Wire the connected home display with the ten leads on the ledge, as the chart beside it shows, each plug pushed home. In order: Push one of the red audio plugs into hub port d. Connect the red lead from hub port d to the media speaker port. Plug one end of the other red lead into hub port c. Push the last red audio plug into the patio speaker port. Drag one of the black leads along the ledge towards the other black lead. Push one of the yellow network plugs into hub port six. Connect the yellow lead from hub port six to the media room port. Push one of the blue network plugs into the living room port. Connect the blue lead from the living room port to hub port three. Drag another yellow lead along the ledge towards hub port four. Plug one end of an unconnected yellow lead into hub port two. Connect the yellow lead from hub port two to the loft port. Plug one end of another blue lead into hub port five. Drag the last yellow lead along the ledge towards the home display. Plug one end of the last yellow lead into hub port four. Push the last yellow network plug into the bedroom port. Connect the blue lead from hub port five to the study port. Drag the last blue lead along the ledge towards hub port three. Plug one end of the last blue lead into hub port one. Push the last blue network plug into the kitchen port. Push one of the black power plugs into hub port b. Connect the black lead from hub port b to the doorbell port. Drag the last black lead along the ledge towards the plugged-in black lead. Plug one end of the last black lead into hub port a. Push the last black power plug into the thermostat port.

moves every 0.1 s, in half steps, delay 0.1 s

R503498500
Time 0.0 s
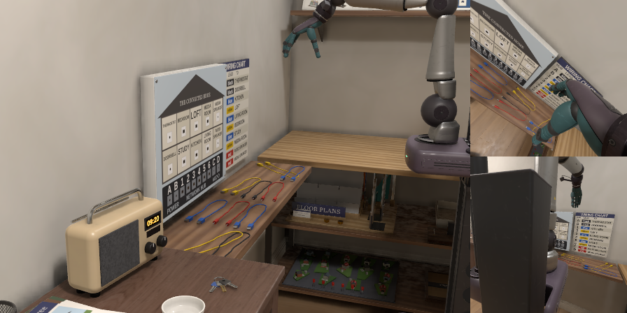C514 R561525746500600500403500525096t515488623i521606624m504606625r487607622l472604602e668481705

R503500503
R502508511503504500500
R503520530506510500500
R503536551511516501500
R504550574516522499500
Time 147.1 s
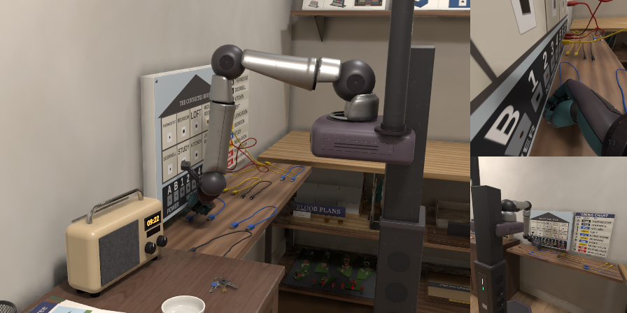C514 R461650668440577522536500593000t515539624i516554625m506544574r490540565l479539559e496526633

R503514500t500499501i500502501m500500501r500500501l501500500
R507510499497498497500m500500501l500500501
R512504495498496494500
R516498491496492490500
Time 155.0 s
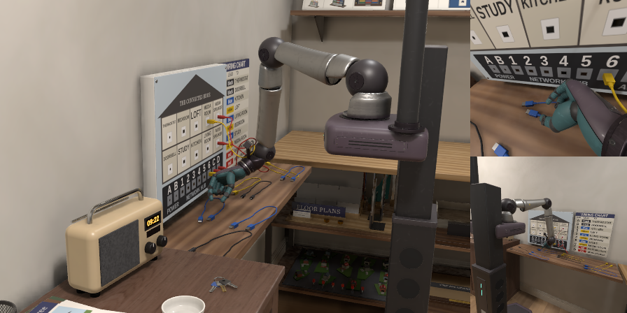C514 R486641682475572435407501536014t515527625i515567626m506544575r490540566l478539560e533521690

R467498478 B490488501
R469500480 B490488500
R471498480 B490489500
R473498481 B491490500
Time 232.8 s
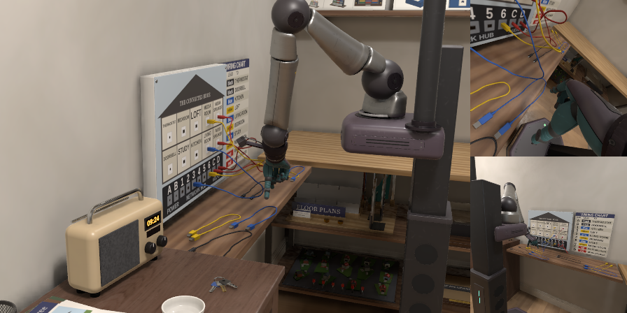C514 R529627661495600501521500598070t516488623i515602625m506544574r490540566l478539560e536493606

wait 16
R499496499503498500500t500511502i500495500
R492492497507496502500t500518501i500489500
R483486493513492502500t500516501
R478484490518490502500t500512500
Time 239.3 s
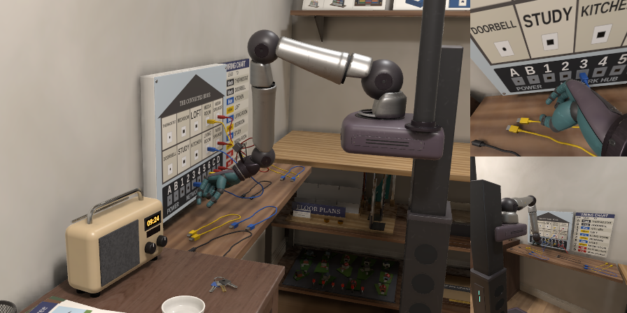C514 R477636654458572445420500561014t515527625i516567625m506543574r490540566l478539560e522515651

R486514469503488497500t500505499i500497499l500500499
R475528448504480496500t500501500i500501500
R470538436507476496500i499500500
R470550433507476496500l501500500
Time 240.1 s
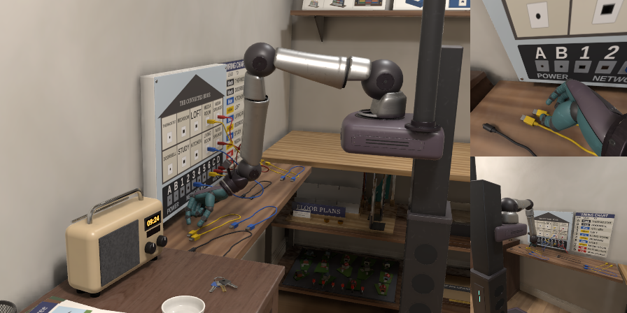C514 R470649638472576442410500544012t515528625i515566625m506543574r490540566l479539559e519526643

R499524493
R501516499
R503510500
R501504501
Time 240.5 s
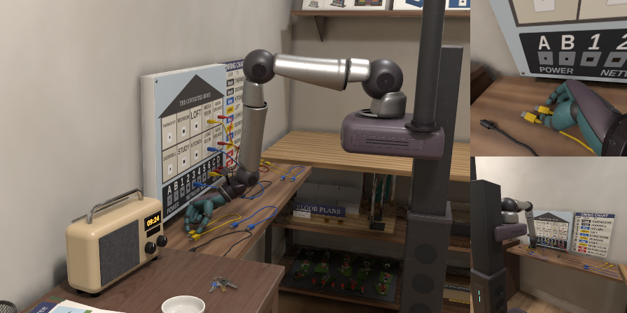C514 R470652637472576442410500544012t515528625i515566625m506543574r490540566l479539559e518529642

hold
hold
Rt500506500i501496501
hold
Rt500506500i501495500
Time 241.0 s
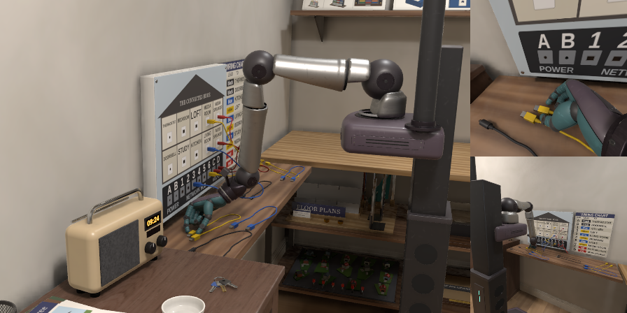C514 R470652637472576442410500544008t515531625i515565626m506543574r490540566l479539559e518529642

Rt500505500i501493500
Rt500505500i500493500
Rt500504498i500495498
Rt501509496i501492496m500500498r500500498l500500498
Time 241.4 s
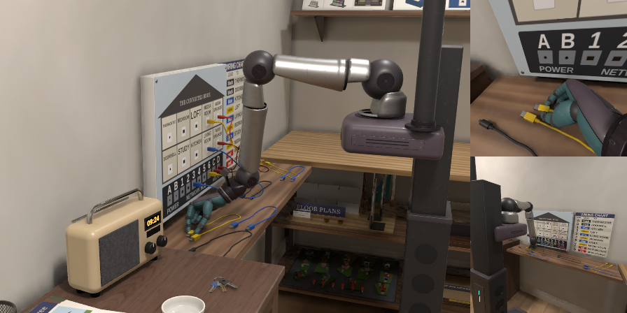C514 R470652637472576442410500544003t515534625i516560627m506543574r490540566l479539559e518529642

Rt501514495i502488495m500500497r500500497
Rt501512496i502490496m500500497l501500497
Rt500507498i501494498m500500497r500500497
Rt500505499i500495499m500500497r500500497l500500498
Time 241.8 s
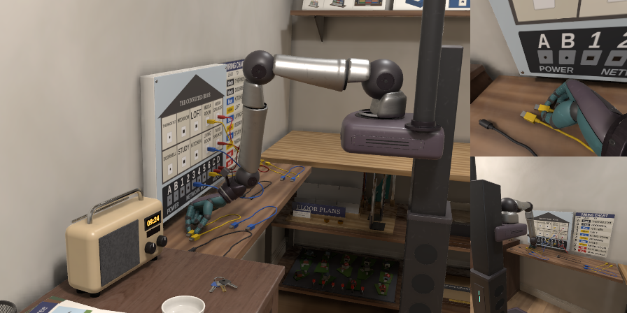C514 R470653637472576442410500544002t515535624i516560625m506544571r490540563l479539557e518529642

Rm500500497r500500497l500500498
Rm500500497
Ri501494498m500500497r500501498l500501498
hold
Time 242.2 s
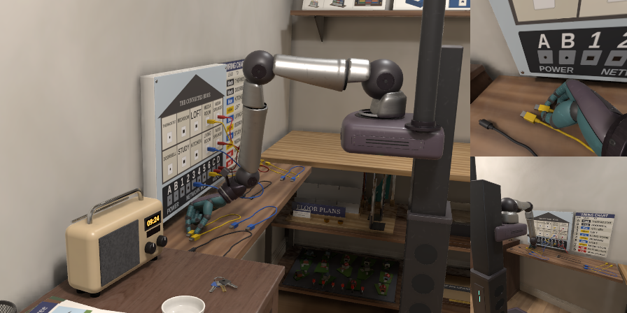C514 R470652637472576442410500544003t515534624i515560626m506544568r490540560l479539554e518529642

R503494500t501510497i502491497
R503488500t501514495i502487495m500501498r499501499l500501499
R506476500500502500500t501515495r499501498
R507466499503506500500i502486495m500501498l500501498
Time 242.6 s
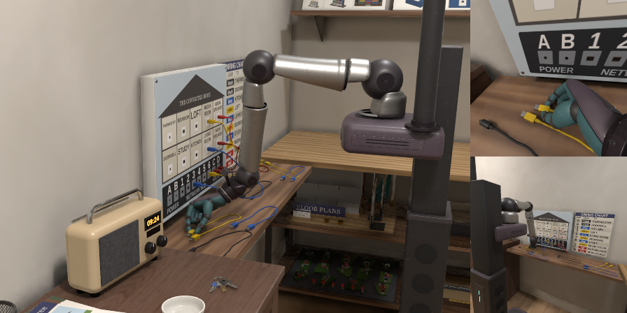C514 R470652637472576442410500544002t515535624i516560625m506545565r490541559l478541553e519528642

R511454498503512500500m500500498r500501498
R516444497504518499500
R523436496504526496500
R527432495506532495500
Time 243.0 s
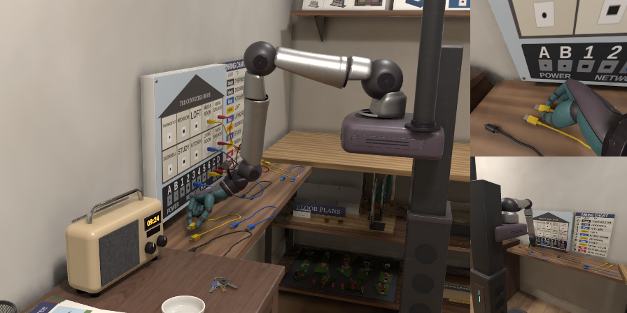C514 R471644637468578445414500550002t515535624i516560625m506545563r490542557l478542551e520518638

R533430495506538495500t502517494i503483494r500501499e524420433
R536426495506540495500t503520492i504480492e531420424
R538424498507544493500t503523491i504477491e540416419
R540422502506544495500t504526489i504475489e547416423
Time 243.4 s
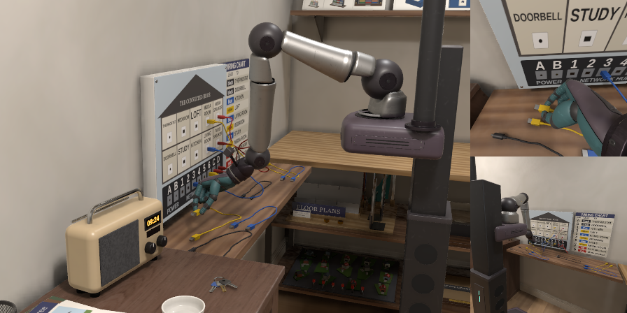C514 R477631636459581458429501570001t515536624i518560625m506545563r490543556l478542551e524505627

R541422507504546496500t504528488i503472487e552418429
R540422512503546497500t505529487i505471486e556422434
R536426519501548499500
R531436526499548501500
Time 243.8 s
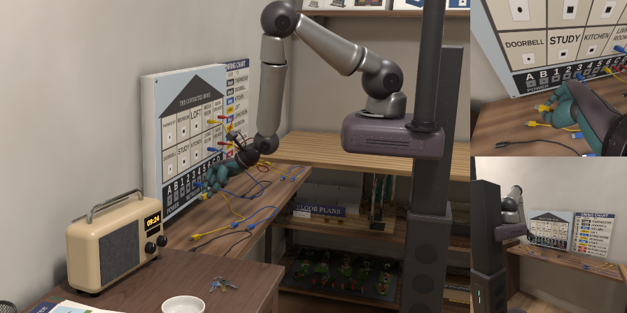C514 R482620638452583470447500585001t515536624i516559625m506545563r490543556l478542551e533491616

R525452528498546504500
R521468530498546504500
R515484526498546504500
R511496525500546506500
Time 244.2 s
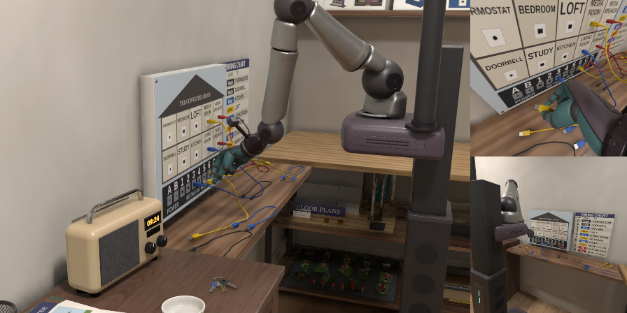C514 R486612644444581485474500597001t515536624i516559625m506545563r490543556l478542551e539486609

R509506522500546506500
R507514523501548504500t505526489i505474488e503532452
R503520527501548504500t504523491i504476490e494536463
R500528530501548504500t503515495i503484495m500501499l500501499e484542479
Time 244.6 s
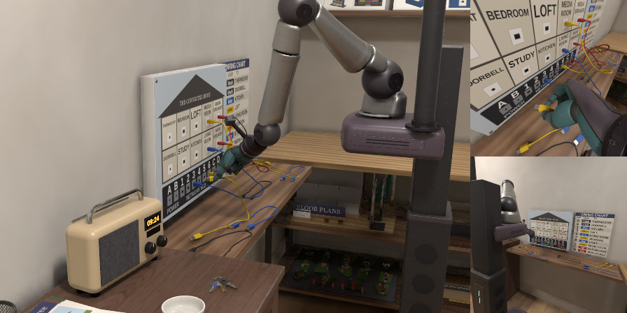C514 R487613647440580499498500600001t515536624i516560625m506545563r490543556l478542551e539491601

R493536541501546504500t502513495i502486495e469548501
R485548556504546504500
R478554568504540504500
R469554573504532502500
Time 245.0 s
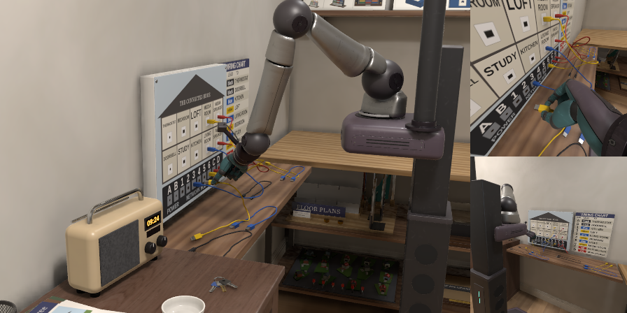C514 R485619655439578516524499597003t515535624i516559625m506546562r490543556l478543550e533500603

R462544569504520502500
R456532558503512500500
R457520541
R461510529
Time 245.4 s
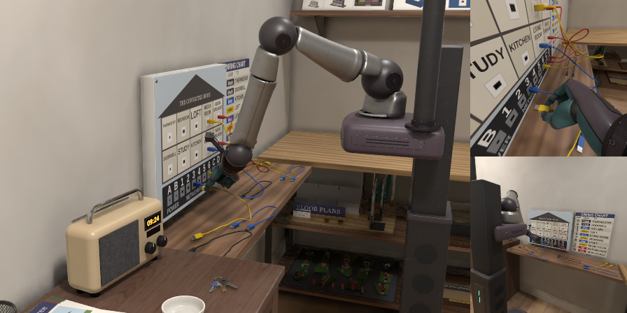C514 R478627666442577525536497593003t515535624i516559625m506546562r490543556l478543550e526508610

R472504517
hold
hold
hold
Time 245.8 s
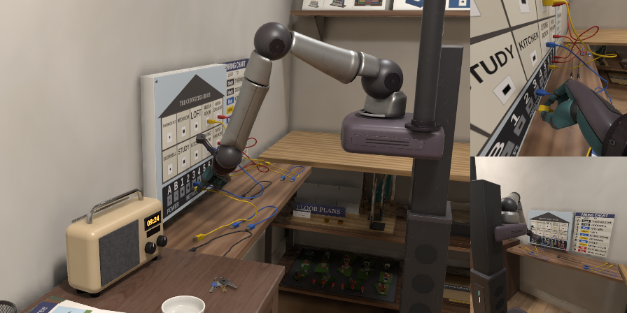C514 R473628669442577525536497593003t515535624i516559625m506546562r490543556l478543550e525510613

hold
R494498505497502500500t502513496i502488496m500499501l500499501
R485496508494506500500t502512497i502489497
R484496509t502511497i502490497
R487496506t501510497i501490497l501500500
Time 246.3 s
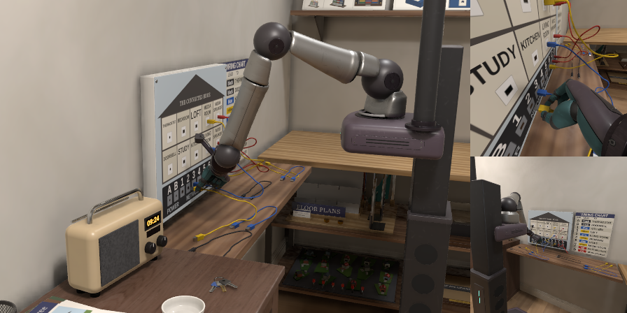C514 R472628670442578525538498592002t516535624i516560626m506545563r490543556l478542551e525509616

R491498505499500499500
R493498504t501509498i501490497
R493498504
R493498504i502491497
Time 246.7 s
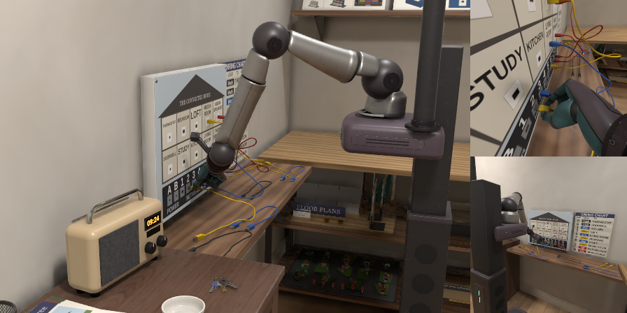C514 R470628671443578525539499592003t515535624i515560626m506545563r490543556l478542551e524509617

R493500504t502511496i502489496
Rt503513496i502487496
Rt503514495i502485495
Rt504515495i503484494
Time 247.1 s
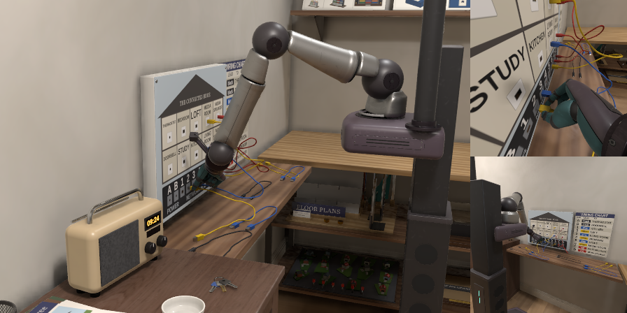C514 R469628671443579525539499592002t514536624i515560626m506545563r490543556l478542551e524510618

Rt504517494i503482493
Rt504518494i503481493
R498498504
R496498504
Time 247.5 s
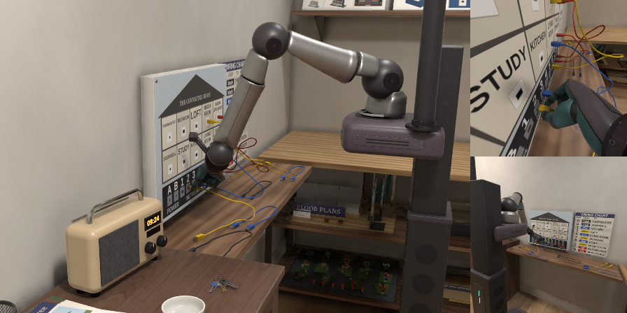C514 R469628671443578525539499592002t515535624i516560625m506545563r490543556l478542551e524510618

R494498505
hold
hold
hold
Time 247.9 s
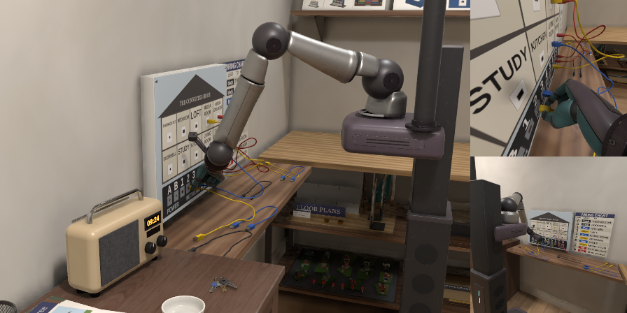C514 R469628671443579525539499592002t514536624i515560626m506545563r490543556l478542551e524510618

R491500505t505525489i505474488
R487500503t506529487i506471486
R483500505i506470485
R480500504t507529487
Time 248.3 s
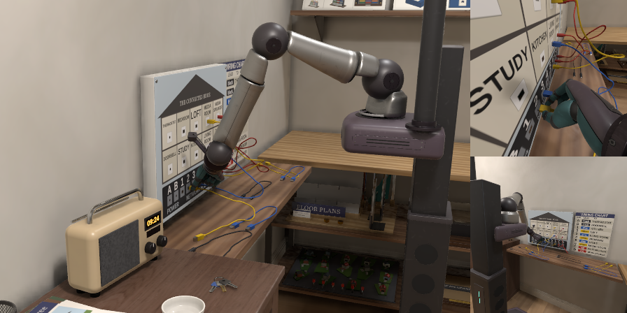C514 R468628671444579525539499592001t513537624i516560625m506545563r490543556l478542551e524510619

R477500504e497510503
R474500504e497510500
Rt505529486
hold
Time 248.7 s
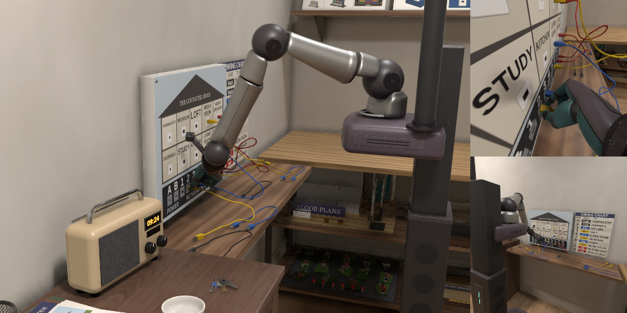C514 R467628671444579525539499592000t512537624i516560625m506545563r490543556l478542551e523511619

hold
Rt507527488
hold
hold
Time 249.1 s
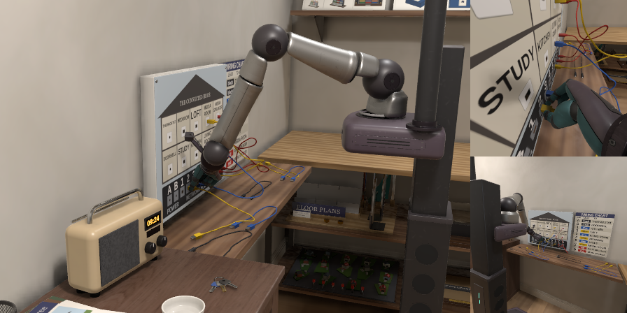C514 R466628671444579525539499592000t511538623i515561626m506545563r490543556l478542551e523511619

hold
R493498501
R500498500t506521492i504476490
R501498499t502507498i501491498
Rt499499500i497501500
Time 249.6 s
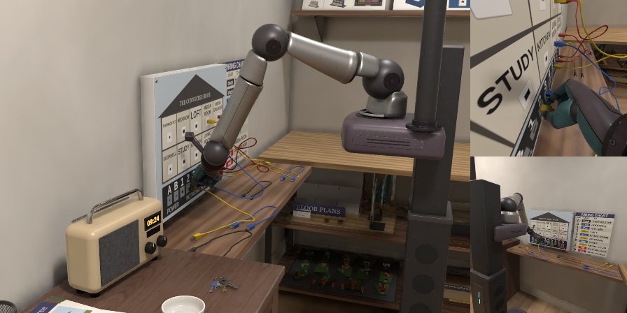C514 R467628671444579525539499592000t513538623i523561626m506545563r490543556l478542551e524511619

Rt498497500i492503500
Rt500495500i498504499
Rt503491501i499505499m500499505r500498504l500498504
Rm500499504l500499503
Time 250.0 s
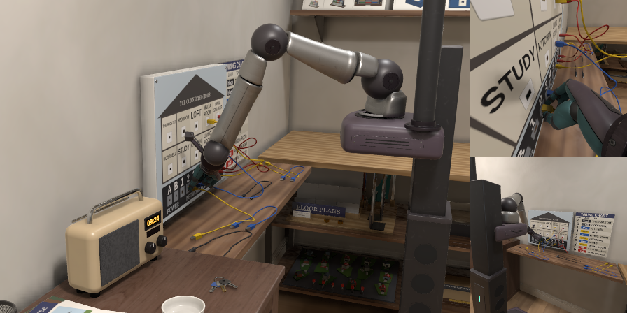C514 R466628671443578525539499592006t511534623i516565626m506545563r490543556l478542551e524511618

Rt503495501i499501500m500499508r500498507l501498506
Rr500500504l501500503
Ri500498500m500501504r500500504l500500503
Rt501500500m500500502r500500502l500500502
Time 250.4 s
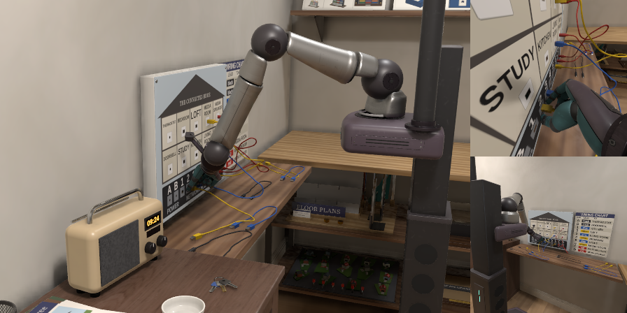C514 R466628671443578525539499592013t514527625i515567626m507544571r490541563l478540557e524511618

Rm500500502r500500502
Rr500500502
Rm500500502l500500501
Rr500499501
R506494500
R513486497
R523476490500496500500l501499501
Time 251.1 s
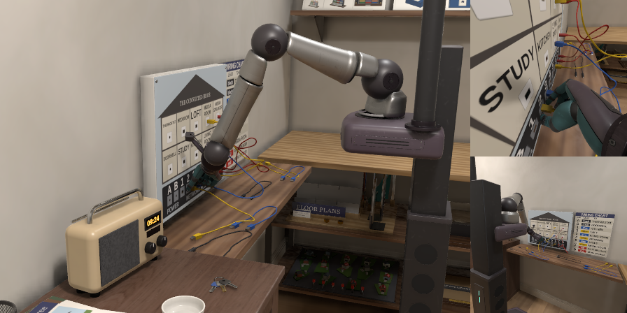C514 R467627671443578525539499592013t515527624i515567626m507543574r490540566l478540559e524510618

R534468484500490500500
R537468475499480501500t500499500i500501500
R534476472499470501500
R530488471500462503500
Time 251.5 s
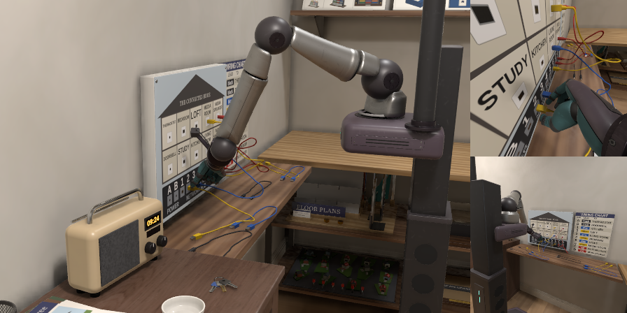C514 R471623668441578520532499595013t515527624i515567626m507543574r490540566l479539560e528504613

R526502472500458503500
R523510472500454500500
R520516474500452500500i500499500
R518518476499450501500
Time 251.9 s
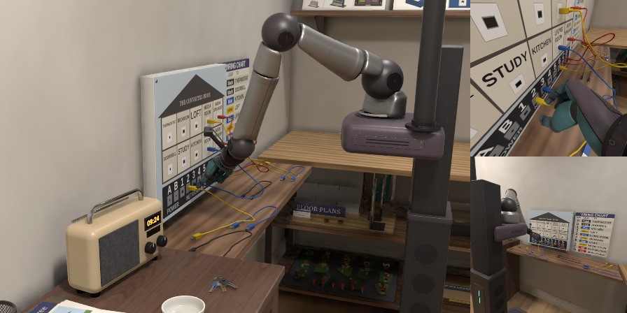C514 R475623662437578506508499600014t515526625i515568626m507543574r490540566l479539560e530505605

R518522476497450503500
R517522474497450503500
R516524473497450503500
R513524472498450504500
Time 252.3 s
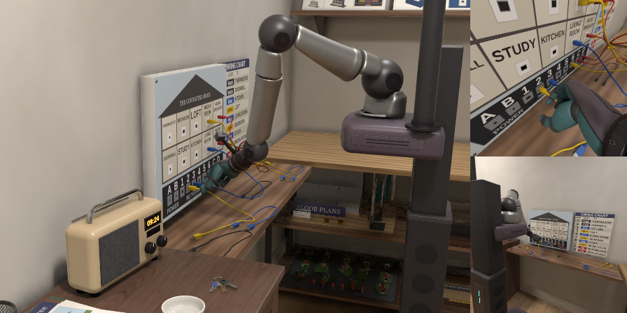C514 R477627657438577487479500598014t515526624i515567626m507543574r490540566l479539560e527506614

R513524472497448505500
R511522474497448505500
R513522475496450504500
R513520475496450504500e483532544
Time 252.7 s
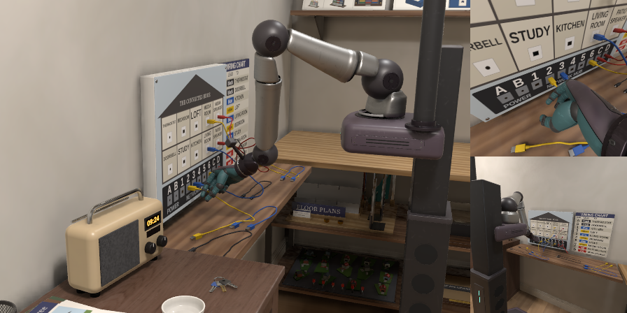C514 R479631652443576469452500588014t515526624i515567626m507543574r490540566l479539560e523510623

R511518477496450504500e485534540
R511518477497452505500e487536536
R510518478496456504500e488534532
R506522476496462504500
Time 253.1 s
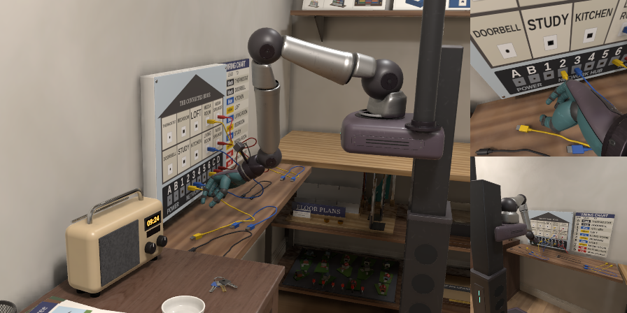C514 R481634647452574452430500571014t515526624i515567626m507543574r490540566l479539560e521516629

R500526473496468504500
R496530474497476503500
R494530476499484501500
R494524484
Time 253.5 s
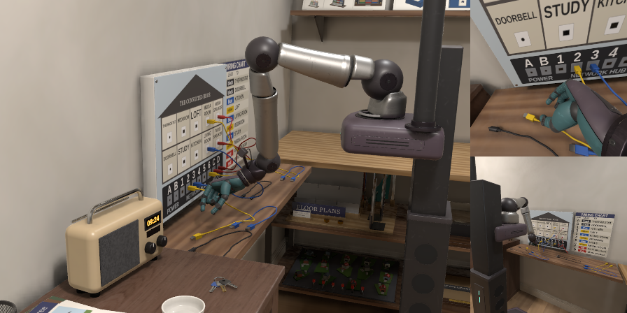C514 R481639641461572442418500557014t515526624i515567626m507543574r490540566l479539560e519522631

hold
R500504497
hold
hold
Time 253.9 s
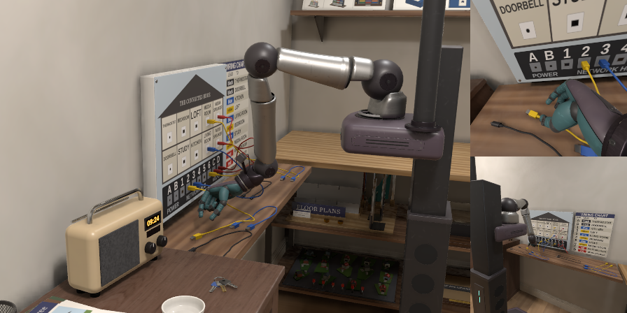C514 R480641640461572442417500556014t515526624i515567626m507543574r490540566l479539560e519523631

R497504487500506500500
R489510472500514500500
R481526458500520500500
R477538453500520500500e503532449
R481546461500516500500e501540459
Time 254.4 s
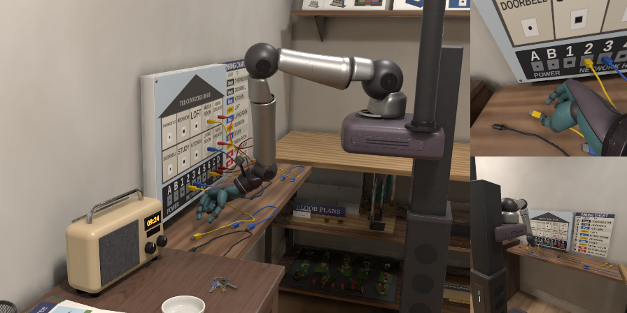C514 R477644636457572445421500562014t515526624i515567626m507543574r490540566l479539560e519525626

R487542474501510501500
R494534487
R497526497
R500516500500502500500
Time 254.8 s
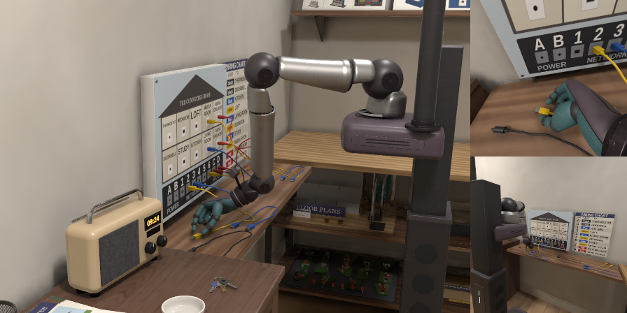C514 R475651631454572448425500566014t515526624i515567626m507543574r490540566l479539560e519531622

R503510500
R503504500
hold
Rt500505500i500494500
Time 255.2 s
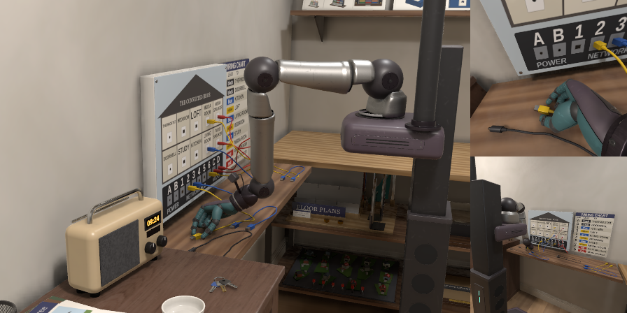C514 R475653631454572448425500567013t515527624i515567626m507543574r490540566l479539560e519533622

hold
Ri500494500
Rt500505500i501493500
Rt499504500i501493500
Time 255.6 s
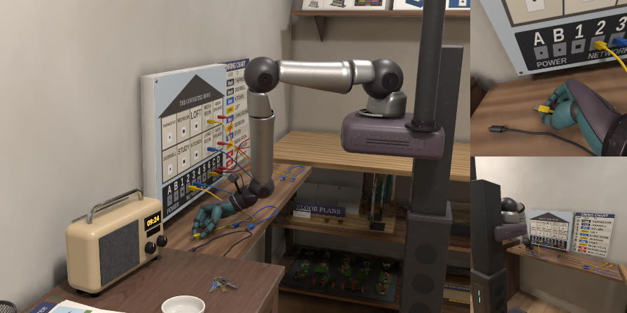C514 R474653631454572448425500567005t516532625i515561626m507543574r490540566l479539560e519533622

Rt499505500i501493500
Rt500504499i501494498l500500499
Rt500509497i502490496m500500497r500500498l500500498
Rt500514495i502486494r500500497l501500497
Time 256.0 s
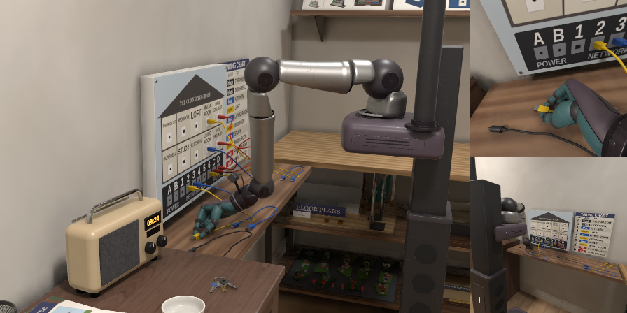C514 R474653631454572448425500567003t516532625i516558626m507543574r490540566l479539559e519533622

Rt500512496i502488495m500500497r500500497
Rt500510496i501490496m500500497r500500497l501501497
Rt499506498i501494498m500500497r500500497
Ri501495498m500500497r500500497l500500498
Rm500500497l500500498
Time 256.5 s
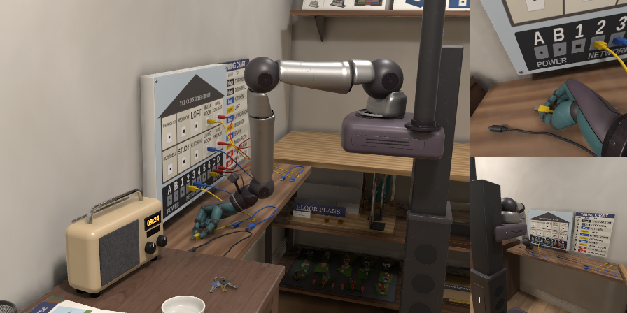C514 R474653631454572448425500567003t516532624i516558626m507543569r490540561l479540555e519533622

Rr500501498l500501498
R504494502t500510497i501490497m500501498
R504488502t501514496i502486496m500501498l500501499
R511478501i502486495m500501498r499501498l500501499
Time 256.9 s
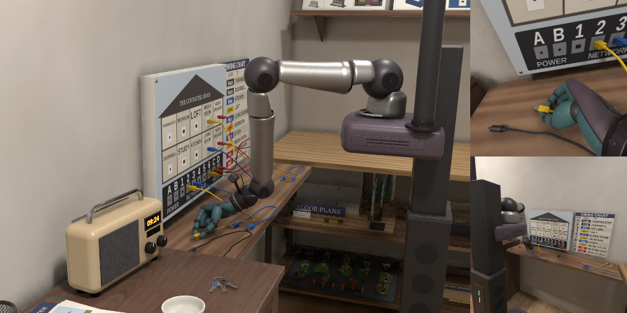C514 R475653631454572448425500567003t516533624i516558625m507544566r490541559l479540553e519532622

R520472501t501514496m500501498l500501498
R540468502501498499500i502486495
R558470502m500500498r500501499
R580474506504500499500e505486485
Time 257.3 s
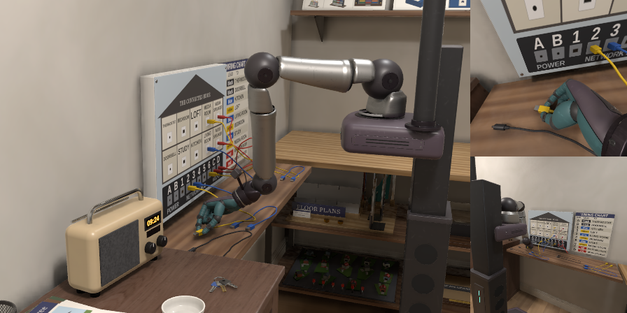C514 R478648631454572448425500566004t516533624i516558626m507545564r490541557l478542551e520528622

R600480510e502496485
R612484524504504499500t502517494i503483493r500501499e500508492
R621484542504508499500t503520493i504480492e497520508
R609474566503518497500t503523491i505477490e496512522
